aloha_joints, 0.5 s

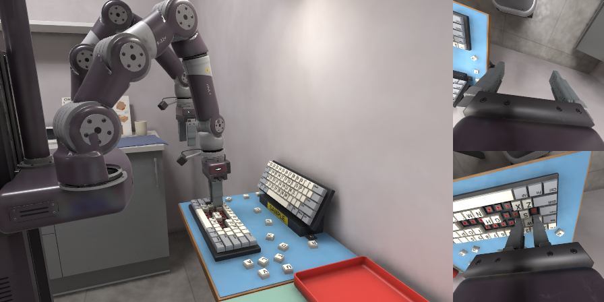R joints -18 32 11 123 -6 12 30, 377 -94 44, 5 0 -100, 13 99 0, 22. L joints -2 7 18 114 0 41 2, 382 178 177, 0 0 -100, 0 100 0, 94. Torso joints 691. Base. Camera 67 -816 369, 42 88 -22, 90 -44 -2
[-0.034, 0.119, 0.310, 1.992, -0.001, 0.722, 0.034, 1.00, -0.305, 0.561, 0.190, 2.140, -0.097, 0.205, 0.528, 0.23, 0.691, 0.000, 0.000, 0.000]

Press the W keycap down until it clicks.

[-0.034, 0.119, 0.310, 1.992, -0.001, 0.721, 0.034, 1.00, -0.293, 0.575, 0.163, 2.113, -0.006, 0.294, 0.427, 0.12, 0.691, 0.000, 0.000, 0.000]
